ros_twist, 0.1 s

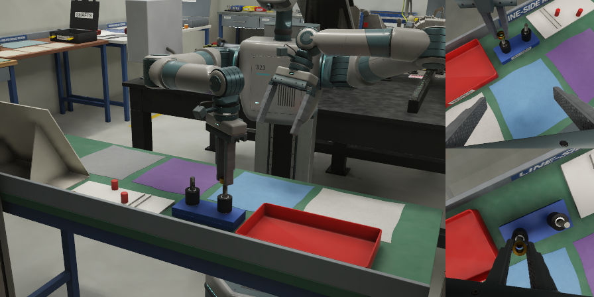R 697 -1 130, 0 0 -100, -65 -76 0, 27. L 482 87 226, 38 -24 -89, -53 -85 0, 128. Base. Camera 1837 370 645, -89 -30 -34, -32 95 1

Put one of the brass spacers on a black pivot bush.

right_twist: {linear: {x: -0.008, y: 0.001, z: -0.021}, angular: {x: 0.00, y: 0.00, z: 0.00}}
right_gripper: {position: 0.000}
left_twist: {linear: {x: 0.000, y: 0.000, z: 0.000}, angular: {x: 0.00, y: 0.00, z: 0.00}}
left_gripper: {position: 0.128}
cmd_vel: {linear: {x: 0.000, y: 0.000}, angular: {z: 0.00}}
